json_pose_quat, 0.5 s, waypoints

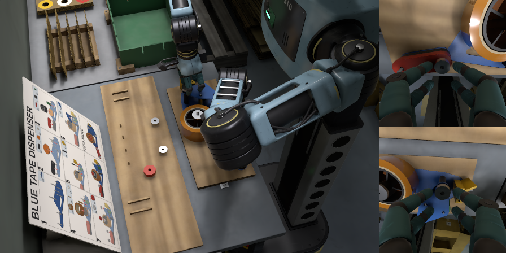R 293 -152 90, -8 0 -100, 6 -100 0, 32, tips 18 -24 131, 19 24 131, -19 24 131, -19 -23 131. L 219 40 66, -9 -1 -100, 4 -100 0, 32, tips 19 24 131, 19 -24 131, -19 -24 131, -19 23 131. Base. Camera 525 728 1063, -15 -59 -79, -97 26 -1
{"right": {"position": [0.293, -0.152, 0.090], "rotation": [0.001, 0.999, 0.029, -0.042], "gripper": 0.032, "thumb": [0.018, -0.024, 0.131], "index": [0.019, 0.024, 0.131], "middle": [-0.019, 0.024, 0.131], "ring": [-0.019, -0.023, 0.131]}, "left": {"position": [0.219, 0.040, 0.066], "rotation": [0.003, 0.999, 0.020, -0.045], "gripper": 0.032, "thumb": [0.019, 0.024, 0.131], "index": [0.019, -0.024, 0.131], "middle": [-0.019, -0.024, 0.131], "ring": [-0.019, 0.023, 0.131]}, "base": [0.000, 0.000, 0.000]}

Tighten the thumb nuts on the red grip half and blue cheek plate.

{"right": {"position": [0.307, -0.169, 0.091], "rotation": [0.024, 0.791, 0.610, -0.033], "gripper": 0.033, "thumb": [0.018, -0.024, 0.132], "index": [0.019, 0.025, 0.131], "middle": [-0.019, 0.023, 0.131]}, "left": {"position": [0.232, 0.024, 0.066], "rotation": [0.027, 0.799, 0.599, -0.036], "thumb": [0.019, 0.025, 0.131], "index": [0.019, -0.025, 0.131], "middle": [-0.019, -0.024, 0.130]}, "base": [0.000, 0.000, 0.001]}
